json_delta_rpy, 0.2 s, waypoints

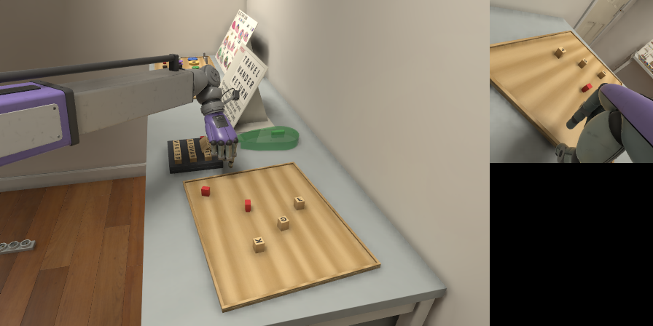R 751 238 876, 0 0 -100, -13 -99 0, 9, tips 15 27 122, 15 66 122, 6 36 87, -8 32 79, -18 32 70. Base. Camera 329 -473 1385, 47 70 -53, 83 -55 1

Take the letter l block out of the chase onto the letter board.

{"arm": {"position": {"x": 1.3, "y": 10.5, "z": 19.7}, "rotation": {"roll": 1.5, "pitch": 0.1, "yaw": 5.5}, "grip": 0.10, "thumb": {"thumb_x": 0.2, "thumb_y": 0.9, "thumb_z": 0.0}, "index": {"index_x": -0.1, "index_y": 0.7, "index_z": 0.1}, "middle": {"middle_x": 0.0, "middle_y": -0.3, "middle_z": 0.7}, "ring": {"ring_x": 0.0, "ring_y": 0.0, "ring_z": -0.1}, "little": {"little_x": 0.2, "little_y": 0.1, "little_z": 0.3}}, "base": {"forward": -0.4, "left": -0.2, "turn_left": 0.0}}
